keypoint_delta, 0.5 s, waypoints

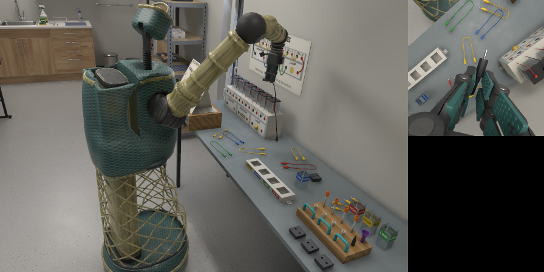R 393 500 1674, -5 100 4, 53 -1 85, 12. Base. Camera 957, 2 46 89, 100 -5 0

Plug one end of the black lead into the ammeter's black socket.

R510500498502500514493501491 B500500500
